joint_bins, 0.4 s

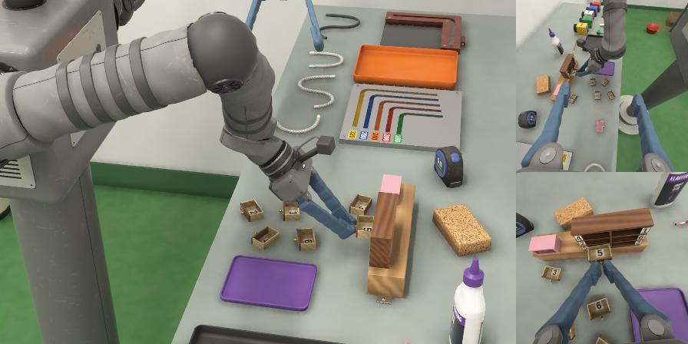R joints 113 -5 -134 112 -150 71 113, 526 45 58, 66 5 -75, 7 -100 0, 4. L joints 4 79 16 126 -78 90 -78, 370 259 291, 12 -77 -63, -99 -6 -11, 124. Camera 661 -1139 982, -20 80 -56, 98 22 -3

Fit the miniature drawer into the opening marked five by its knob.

128 129 128 127 128 127 127 0 128 128 128 128 128 128 128 255
